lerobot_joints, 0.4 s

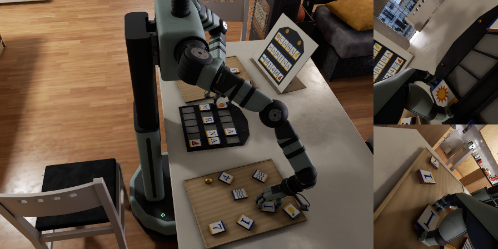R joints 73 28 -31 43 -57 -57 -156, 327 -484 23, 0 1 -100, -98 22 0, 52, tips 13 7 105, 20 71 106, 5 72 105, -8 34 53. L joints 47 27 68 118 69 90 1, 266 95 22, 0 -2 -100, -100 -3 0, 55, tips 13 -6 105, 20 -73 106, 6 -73 105, -8 -36 47. Torso joints 823. Base. Camera -74 -1090 1170, 9 68 -73, 99 -13 0
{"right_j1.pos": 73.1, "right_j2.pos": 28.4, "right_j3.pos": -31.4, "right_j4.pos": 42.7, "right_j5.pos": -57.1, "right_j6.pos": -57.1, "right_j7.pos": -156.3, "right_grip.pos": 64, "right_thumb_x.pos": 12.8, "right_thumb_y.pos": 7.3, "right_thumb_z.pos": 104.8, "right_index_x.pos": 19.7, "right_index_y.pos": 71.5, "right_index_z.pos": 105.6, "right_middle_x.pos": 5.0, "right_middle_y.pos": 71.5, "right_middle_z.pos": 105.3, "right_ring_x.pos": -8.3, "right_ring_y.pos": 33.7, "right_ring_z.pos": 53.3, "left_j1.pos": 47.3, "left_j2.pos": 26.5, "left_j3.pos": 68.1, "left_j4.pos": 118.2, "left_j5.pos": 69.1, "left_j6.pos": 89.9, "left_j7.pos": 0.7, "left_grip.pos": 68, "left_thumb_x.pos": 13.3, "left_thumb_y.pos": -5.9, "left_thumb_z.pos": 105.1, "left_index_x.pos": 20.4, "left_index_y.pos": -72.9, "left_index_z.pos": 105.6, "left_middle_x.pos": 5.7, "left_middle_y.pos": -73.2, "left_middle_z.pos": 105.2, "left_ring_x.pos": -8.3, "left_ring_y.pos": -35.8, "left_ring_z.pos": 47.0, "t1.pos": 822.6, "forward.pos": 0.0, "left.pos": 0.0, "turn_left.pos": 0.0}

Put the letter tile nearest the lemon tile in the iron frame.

{"right_j1.pos": 73.1, "right_j2.pos": 28.4, "right_j3.pos": -31.4, "right_j4.pos": 42.6, "right_j5.pos": -57.1, "right_j6.pos": -57.2, "right_j7.pos": -156.3, "right_grip.pos": 46, "right_thumb_x.pos": 13.5, "right_thumb_y.pos": 20.5, "right_thumb_z.pos": 103.8, "right_index_x.pos": 19.4, "right_index_y.pos": 62.8, "right_index_z.pos": 105.0, "right_middle_x.pos": 5.0, "right_middle_y.pos": 63.5, "right_middle_z.pos": 104.4, "right_ring_x.pos": -8.3, "right_ring_y.pos": 33.7, "right_ring_z.pos": 51.4, "left_j1.pos": 47.2, "left_j2.pos": 26.5, "left_j3.pos": 68.2, "left_j4.pos": 118.1, "left_j5.pos": 69.1, "left_j6.pos": 89.9, "left_j7.pos": 0.6, "left_grip.pos": 76, "left_thumb_x.pos": 13.3, "left_thumb_y.pos": -2.6, "left_thumb_z.pos": 105.0, "left_index_x.pos": 20.5, "left_index_y.pos": -76.3, "left_index_z.pos": 105.6, "left_middle_x.pos": 5.7, "left_middle_y.pos": -76.3, "left_middle_z.pos": 105.1, "left_ring_x.pos": -8.2, "left_ring_y.pos": -34.8, "left_ring_z.pos": 48.0, "t1.pos": 822.6, "forward.pos": 0.0, "left.pos": 0.2, "turn_left.pos": 0.0}
